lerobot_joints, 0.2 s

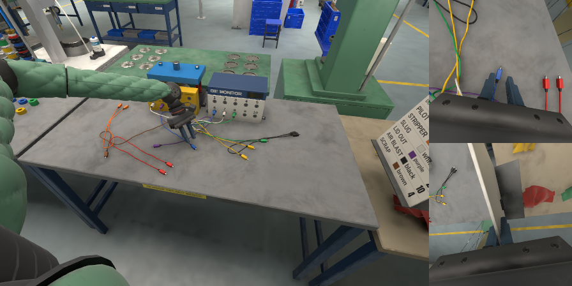R joints 106 66 -97 95 -72 92 22, 776 -478 379, -2 20 -98, 13 -97 -21, 4. L joints 91 60 -114 99 117 -63 -88, 715 345 55, -20 -42 -88, -91 41 2, 25. Torso joints 770. Base. Head 19 45. Camera 143 25 671, 67 24 -71, 33 -94 0
{"right_j1.pos": 105.9, "right_j2.pos": 66.2, "right_j3.pos": -96.8, "right_j4.pos": 94.6, "right_j5.pos": -72.4, "right_j6.pos": 92.2, "right_j7.pos": 21.7, "right_grip.pos": 4, "left_j1.pos": 90.6, "left_j2.pos": 60.1, "left_j3.pos": -114.3, "left_j4.pos": 98.6, "left_j5.pos": 117.0, "left_j6.pos": -62.7, "left_j7.pos": -88.0, "left_grip.pos": 23, "t1.pos": 769.7, "forward.pos": 0.0, "left.pos": 0.0, "turn_left.pos": 0.0, "pan.pos": 19.5, "tilt.pos": 44.5}

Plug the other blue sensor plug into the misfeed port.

{"right_j1.pos": 106.0, "right_j2.pos": 66.2, "right_j3.pos": -96.7, "right_j4.pos": 94.4, "right_j5.pos": -71.9, "right_j6.pos": 92.6, "right_j7.pos": 21.7, "right_grip.pos": 0, "left_j1.pos": 88.3, "left_j2.pos": 59.3, "left_j3.pos": -113.1, "left_j4.pos": 97.6, "left_j5.pos": 118.9, "left_j6.pos": -63.4, "left_j7.pos": -93.9, "left_grip.pos": 23, "t1.pos": 770.1, "forward.pos": 0.0, "left.pos": 0.0, "turn_left.pos": 0.0, "pan.pos": 19.4, "tilt.pos": 44.5}
